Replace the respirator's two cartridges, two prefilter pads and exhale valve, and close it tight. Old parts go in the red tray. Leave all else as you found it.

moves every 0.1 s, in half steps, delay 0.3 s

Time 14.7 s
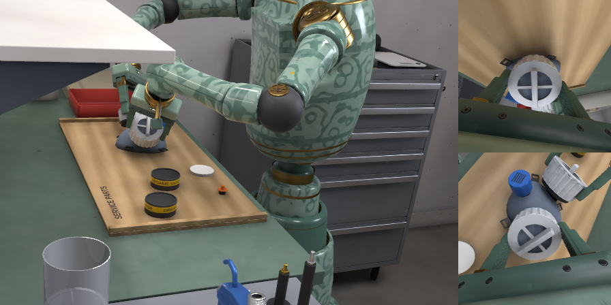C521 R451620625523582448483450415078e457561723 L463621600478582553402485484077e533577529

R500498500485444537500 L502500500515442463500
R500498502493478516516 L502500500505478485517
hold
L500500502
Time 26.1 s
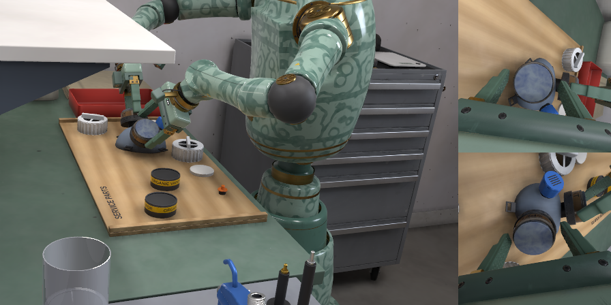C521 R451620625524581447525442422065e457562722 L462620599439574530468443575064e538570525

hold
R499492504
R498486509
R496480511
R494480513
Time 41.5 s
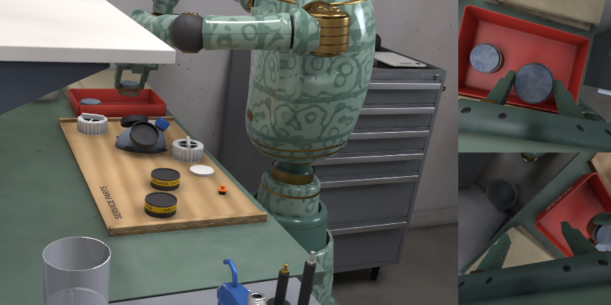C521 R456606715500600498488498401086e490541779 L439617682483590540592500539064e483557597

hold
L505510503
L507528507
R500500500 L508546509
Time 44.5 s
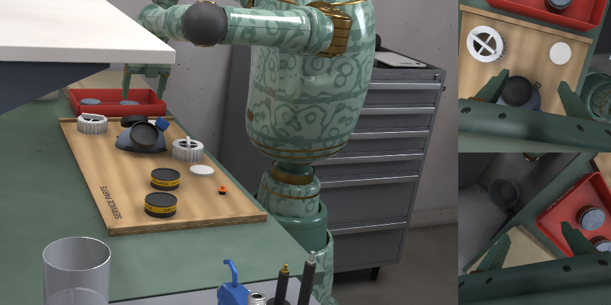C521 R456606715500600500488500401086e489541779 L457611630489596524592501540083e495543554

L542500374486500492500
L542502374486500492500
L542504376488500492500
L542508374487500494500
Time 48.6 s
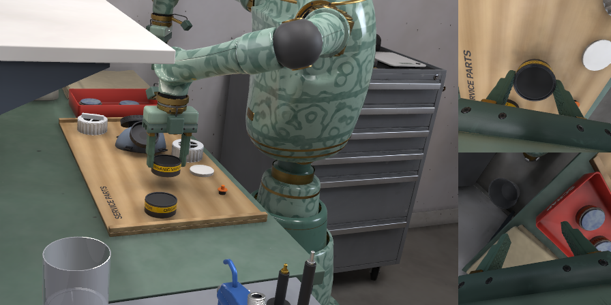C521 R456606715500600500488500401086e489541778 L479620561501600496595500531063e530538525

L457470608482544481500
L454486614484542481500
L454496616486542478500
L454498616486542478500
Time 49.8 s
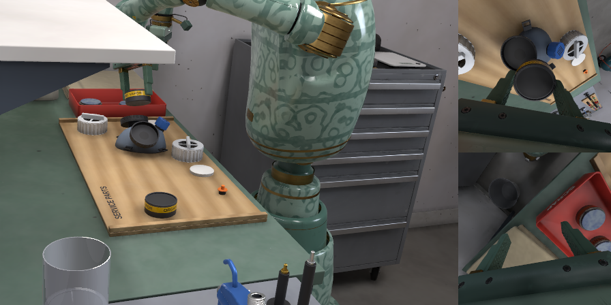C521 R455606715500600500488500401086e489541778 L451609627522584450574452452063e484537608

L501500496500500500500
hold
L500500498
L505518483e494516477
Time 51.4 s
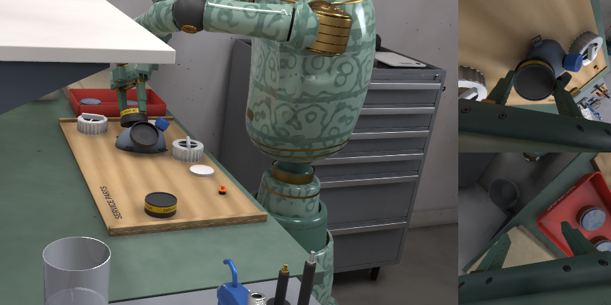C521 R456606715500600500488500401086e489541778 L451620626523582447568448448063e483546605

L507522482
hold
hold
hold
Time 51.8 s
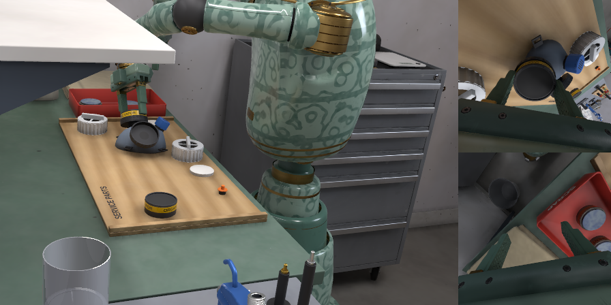C521 R456606716500600499488499401086e489541779 L451622625523582447568448448063e483547604

L504512489
L501504496
L500498500
L498492502
hold
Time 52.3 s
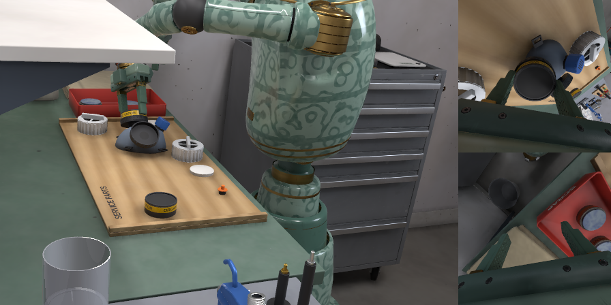C521 R456606715500600500488500401086e489541778 L451622625523582447568448448063e483546604

hold
hold
hold
L502500498
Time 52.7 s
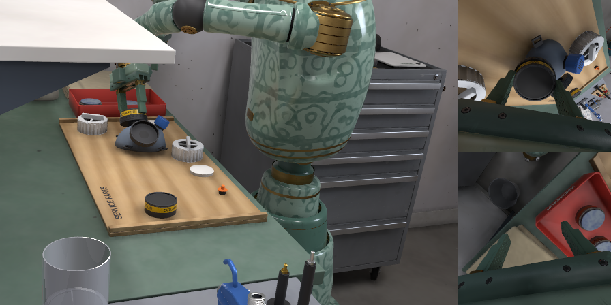C521 R455606715500600500488500401086e489541778 L451621625523582448568448448063e483546605

L503504495
hold
L502500498500500500517
L502500500
hold
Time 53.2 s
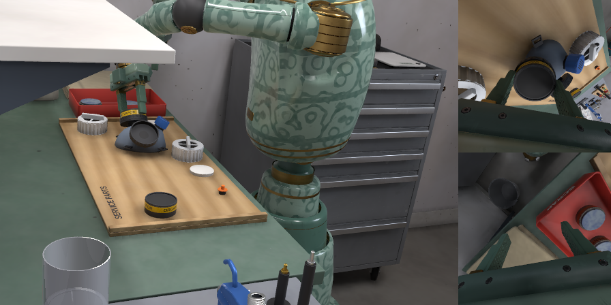C521 R456606715500600500488500401086e489541779 L451622625523582448568448448063e483546605

hold
hold
hold
R502500491500502500500 L498494502
R506510456500512500500 L492466522
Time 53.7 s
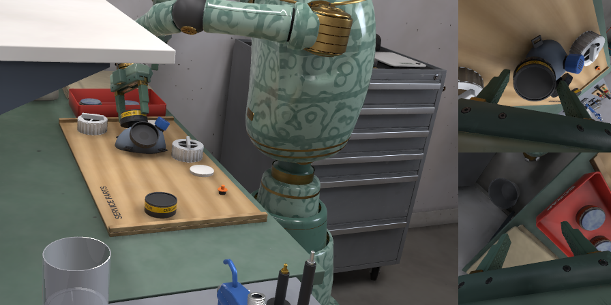C521 R456606715500600500488500401086e489541778 L451622625523582448568448448080e483546604

R509520417500520500488 L488438535e505472529
R510524402500524500500e422494431 L511436506507500505500e497456464
R511522406500524500500 L542450464514498508500
R513522404500524500500 L565460435520496510494
R513524396498526502500 L582474424523496512500
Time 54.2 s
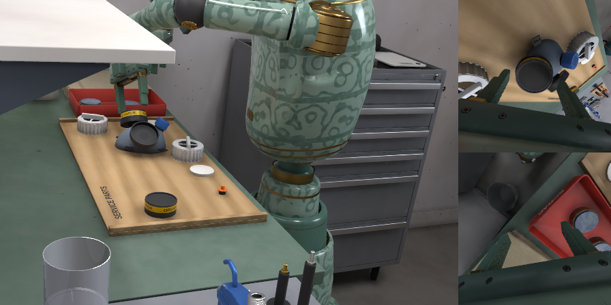C521 R457609704500600500479500402074e478540769 L450614629523582448568448448080e483541605

R513526392498528502500 L586486417525496512500
R514526390498528500500 L590494412525496512500e559506335
R514526388498528500500 L592500412525494512500e576520341
R514526388498528500500 L594504413525494512500
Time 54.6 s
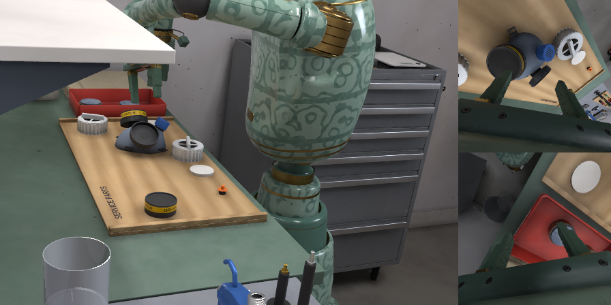C521 R459614684500600501461501408074e464543751 L463607616516591461573462443074e488534572

R512522410500524500500 L592514414524496510500
R507512452 L586532417527496511500
L580554426527494511500
R500498500 L574576436524494510500
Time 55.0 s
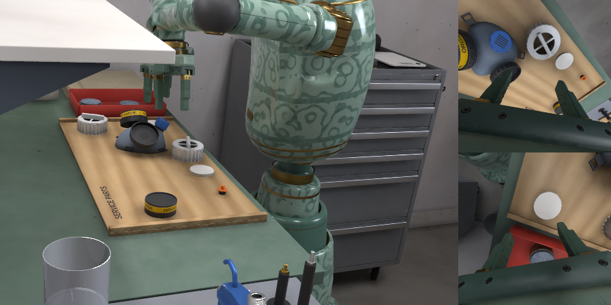C521 R461620661501600501443501418074e456549729 L482607598509597478577480440074e506538541

L554570451520496509500
L528538475
hold
L500500502
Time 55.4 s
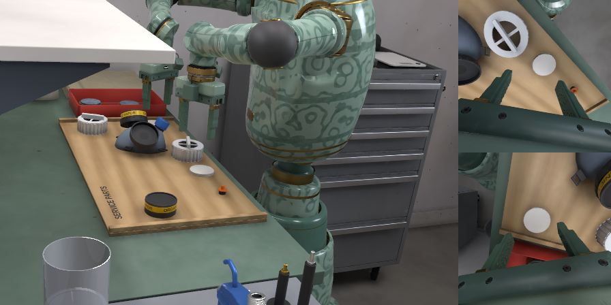C521 R462621658500600501440501420074e456549727 L498619583501600497580497440074e535549522

L500500502
R500514500 L502514502
R496546499498500502500 L503542504
R494566499 L501562504
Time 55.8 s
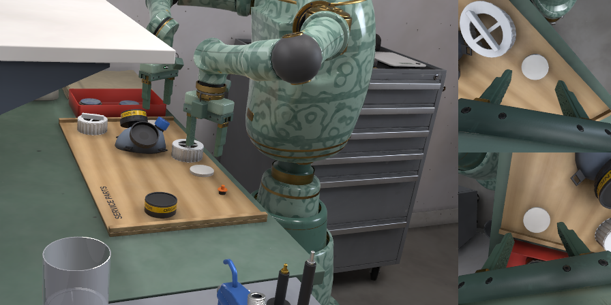C521 R462621658500600501441501420074e456549727 L499622581500600500581500441074e537549522

R496564499 L500562502
R498542500 L502544500
R502522502 L502522500
R500508500 L500508500
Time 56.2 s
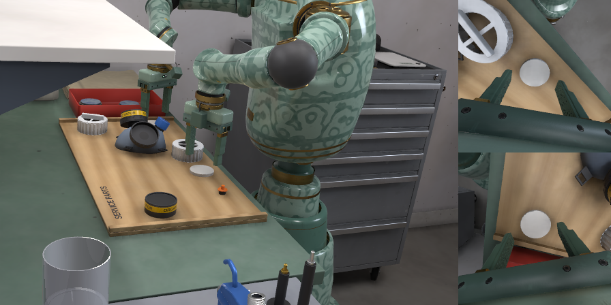C521 R461631657500600500441500420074e456556726 L500631582500600500581500441074e534554523

R500502500
hold
R500500500498500500481 L500498500500500500481
hold
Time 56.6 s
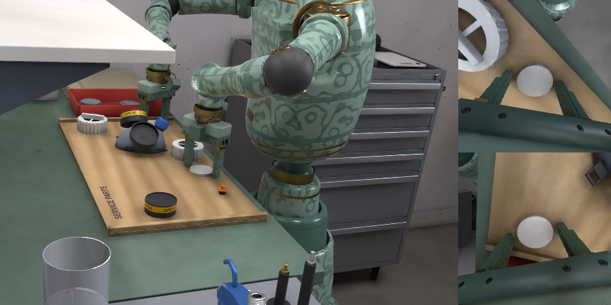C521 R461635657500600500441500420074e456558726 L500636582500600500581500441074e534556523

hold
L502500500
hold
hold
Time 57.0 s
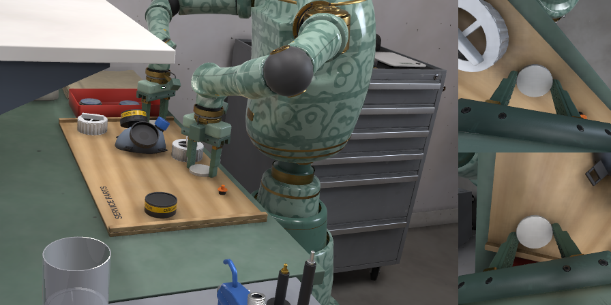C521 R461635657500600500441500420057e456558726 L499636582500600500581500441057e534556523

hold
R500472500 L500470502
R497444494498500498500 L497444494
R486434466480500491500 L486448456
R472442436460500483500 L474470415
R463446419449500479500 L466480392
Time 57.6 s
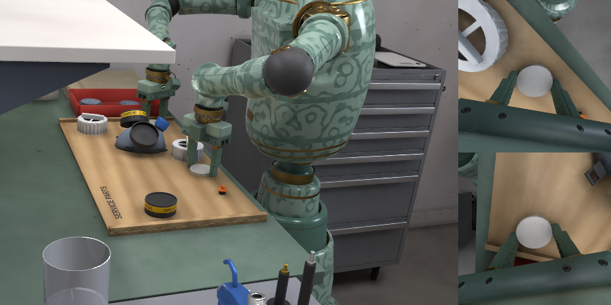C521 R460631657500600499441499420057e456555727 L499632582500600500581500441057e535553522

R458446418447502477500 L466480390
R459444420447502477500 L466478390
R462446426451500479500 L466478390
R475464452467500486500 L466480390
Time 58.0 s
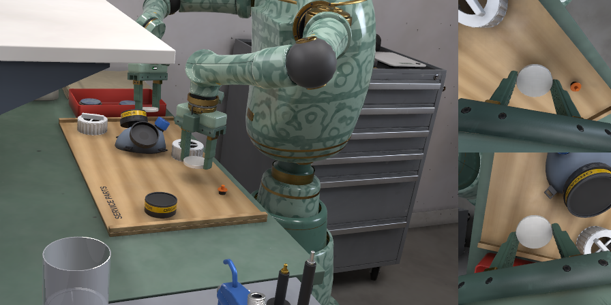C521 R454618642514594468439482423057e457558731 L493625562500600500581500441057e548549519

R492486481 L466482392
L468480392
R502500500 L469480398
L480488437498502500500
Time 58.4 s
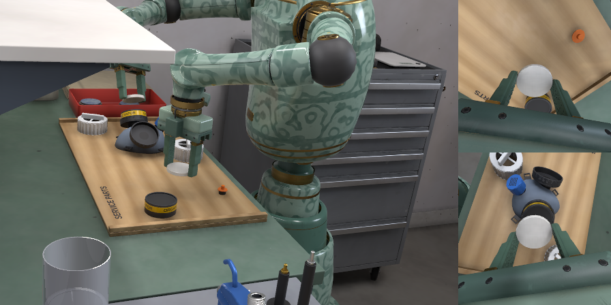C521 R448610632523582447436472428057e458563730 L486622542500600500581500441057e552547518

R500500500 L492494477
hold
hold
hold
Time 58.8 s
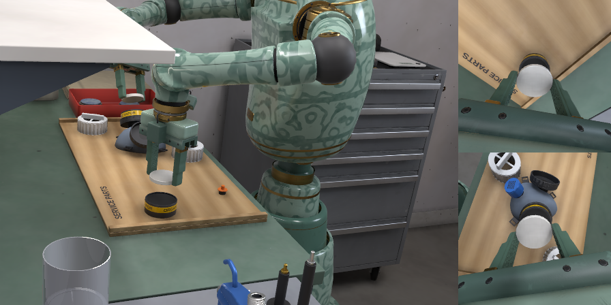C521 R448610631523582447436471429057e458563730 L481619525500600500580500440057e551547518

hold
L500500500
L500502502
hold
L500500500
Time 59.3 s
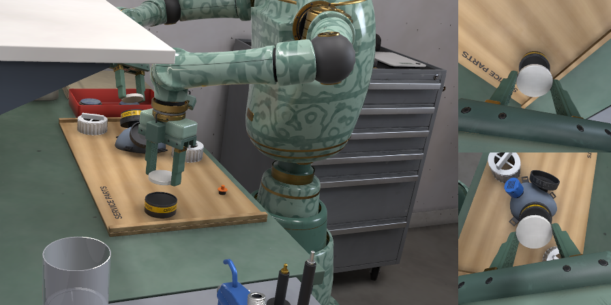C521 R448610632523582447436471429057e458563730 L481619525500600500580500440057e551547518

L500498500
hold
R503508493 L500512502
R507526480500498498500 L503538504502500498500
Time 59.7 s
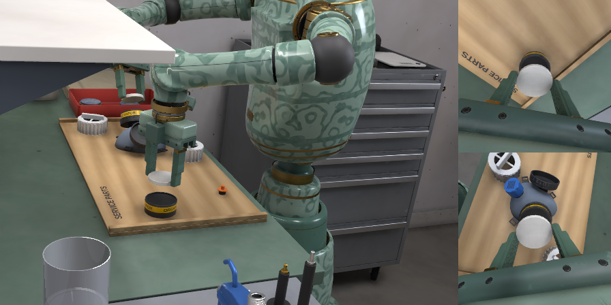C521 R448610632523582447436471429057e458563730 L480619525500600500580500440057e551547518

R509534474 L503552504
R510530478 L502544502500500500500
R508520486 L502524500e494500501
L502510500
R502502500500500500525 L500502500500500500525
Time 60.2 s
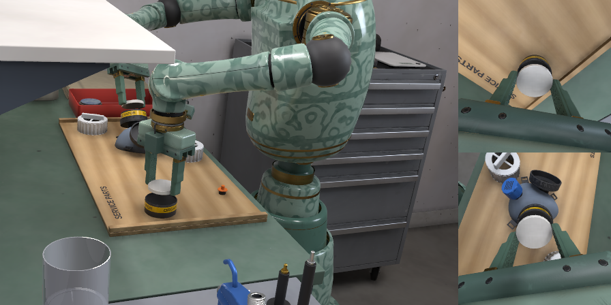C521 R449615628524581447437472428057e458567725 L481627526501600501580499440057e549549519

R500502500 L500502500
hold
hold
hold
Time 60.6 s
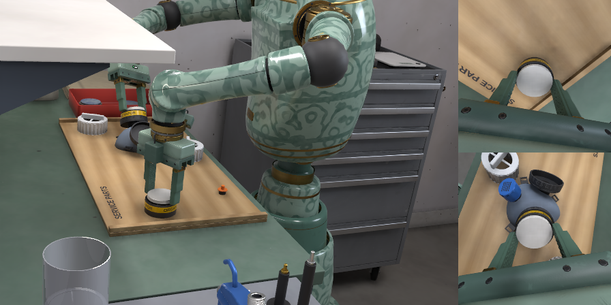C521 R450617626524581447437472428082e458567724 L481629525501600500580499440082e548549519

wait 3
L502498502
hold
hold
L500498500
hold
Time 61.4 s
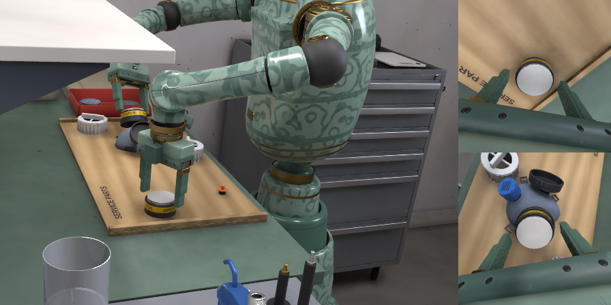C521 R450617626524581447437472428082e458567724 L481629526501600500580499440082e548549519

R500496502 L500500500
R494480513 L500512498500500502500
R484466523503496504515 L500522498
R460480524516478521500 L500518500
R436506516530456539500 L500508500498500500469
R423518510539444544500
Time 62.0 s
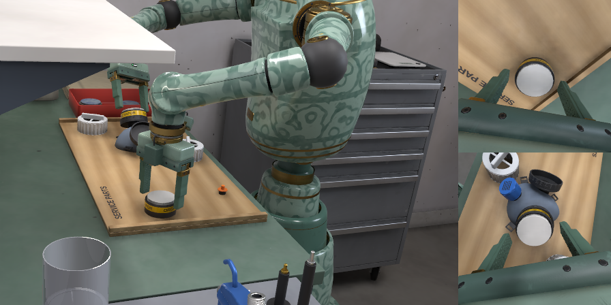C521 R448614629524582448438472427096e458565726 L481631525500600500580500440082e548550519

R419518511544440543500 L502502498
R415516514548436540500 L502502500
R423512512545440532500
R450506507530462519500
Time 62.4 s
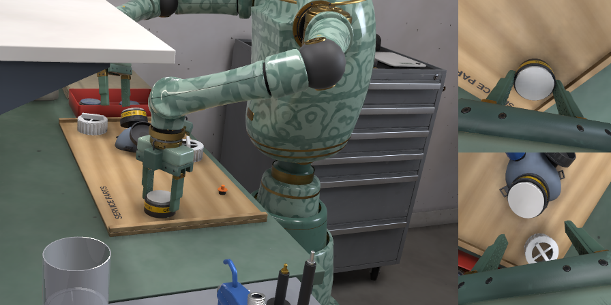C521 R433616632512597477476480405097e455553710 L480632525500600500580500440063e547550519

hold
L502502500500500502500
R500500500500500502500
hold
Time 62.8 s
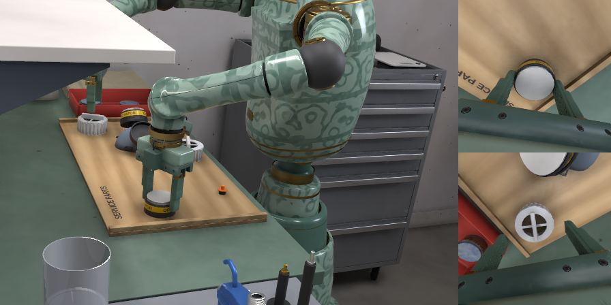C521 R423618633501600500506500400097e457548695 L480632525500600500580500440063e547550519

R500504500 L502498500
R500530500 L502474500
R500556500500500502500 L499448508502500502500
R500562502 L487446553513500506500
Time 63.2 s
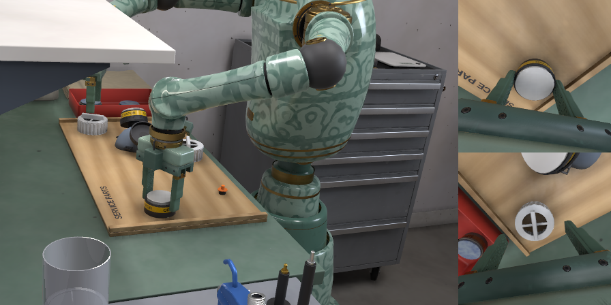C521 R423619633500600500506500400097e457548695 L481632525500600500580500440063e548550519

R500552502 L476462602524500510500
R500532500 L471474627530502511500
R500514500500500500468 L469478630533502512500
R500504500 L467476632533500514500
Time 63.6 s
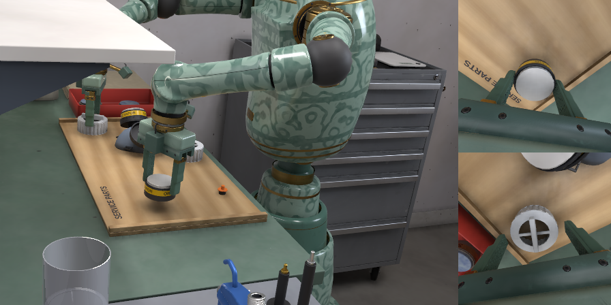C521 R422630633500600500506500400097e458555693 L478623536496600508580508441064e549548519

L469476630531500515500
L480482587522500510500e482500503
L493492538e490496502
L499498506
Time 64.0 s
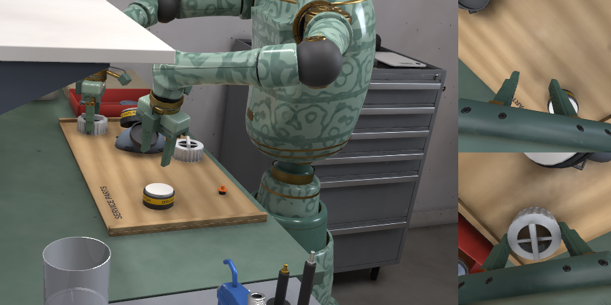C521 R422632633500600500506500400078e458556692 L472618562487595530578528444051e545550520

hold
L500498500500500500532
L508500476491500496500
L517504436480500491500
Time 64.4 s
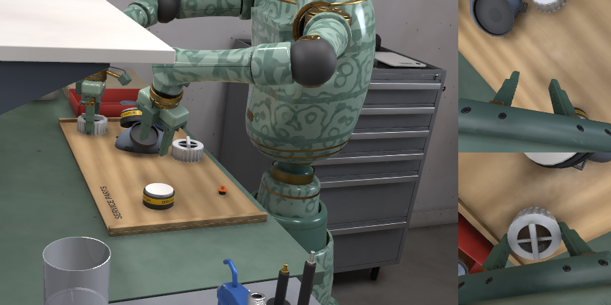C521 R422632633500600500506500400078e458556692 L471618567485593534578532446051e543549520

L523504406472500489500
L526504398469500485500
L525504396467498486500
L525504396467498486500
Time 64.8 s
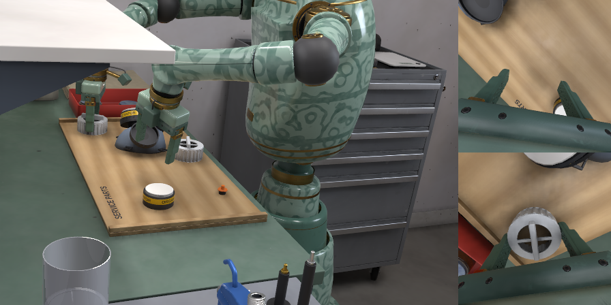C521 R422632633500600500506500400078e458556692 L473618556490597523579521443083e545548519

L520502421475500488500
L512500463
L504500491
L502500500498500500500
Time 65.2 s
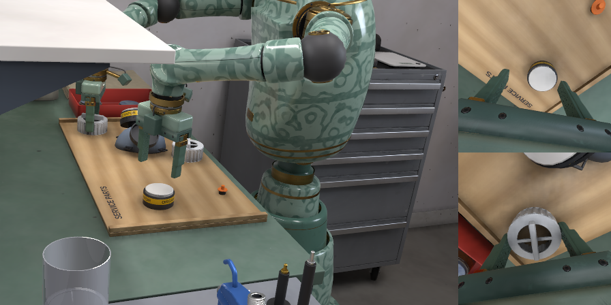C521 R422632633500600500506500400078e458556692 L478619536499600502580502440083e547546519

hold
hold
L502518500
L502546498498500498500
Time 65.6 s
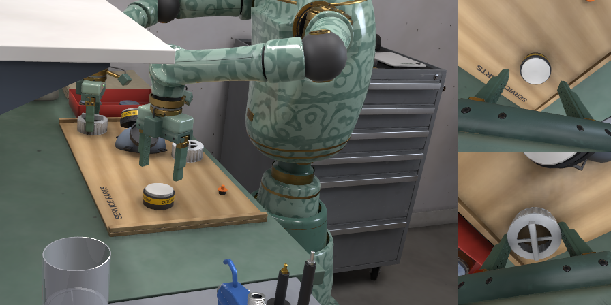C521 R422632633500600500506500400078e458556692 L478619535500600500580500440083e547546519

L502560498
L502556498
L502540500
L502520500
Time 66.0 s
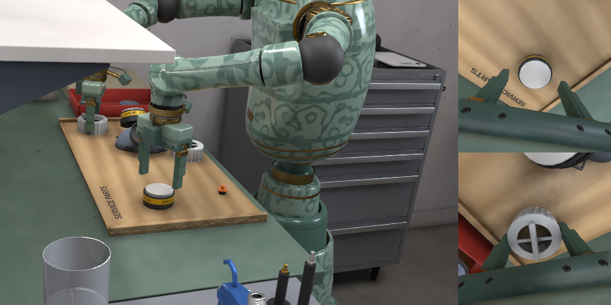C521 R422632633500600500506500400078e458556692 L479627534501600500580499440083e545549519

hold
hold
L500498500500500500468
L500500500
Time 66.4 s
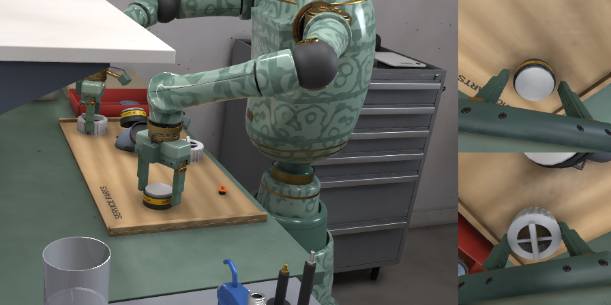C521 R422632633500600500506500400078e458556692 L479633534501600500580499440083e544551520

hold
hold
hold
hold
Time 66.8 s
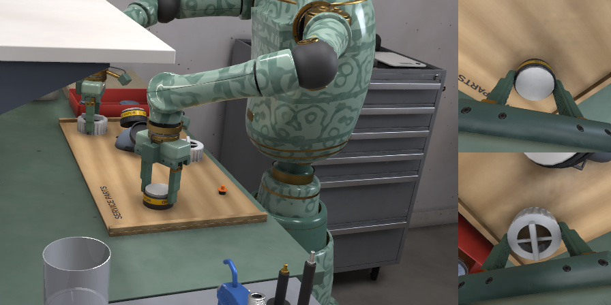C521 R422632633500600500506500400078e458556692 L479633534501600499580499440063e544551520

L500472502
L500446510502500502500
L490446547513500506500e504480499
L480464587524500510500
L471476609529500513500
L472478613531500515500
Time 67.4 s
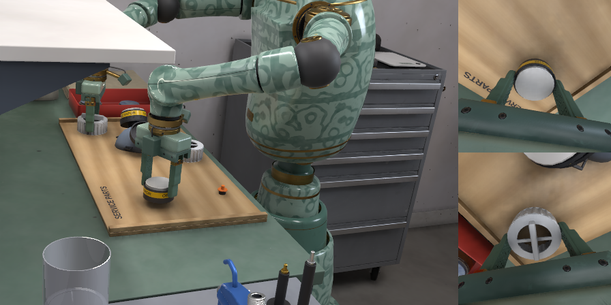C521 R422632633500600500506500400078e458556692 L478626536499600501580501440063e546548519

L474476613533500514500
L472474615533502514500
L472474615533502512500
L472474615533500514500
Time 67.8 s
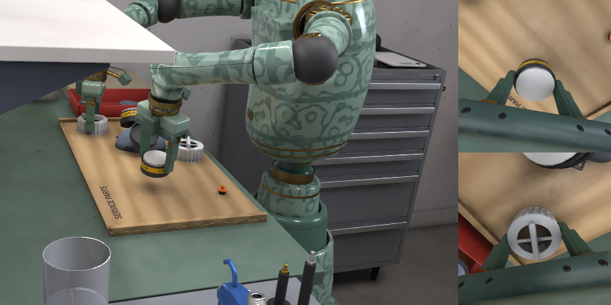C521 R422632633500600500506500400078e458556692 L472620561490596524579523443063e543549520

L472474613533500514500e469514510
L475476604531500513500e469512510
L484482568520500509500
hold
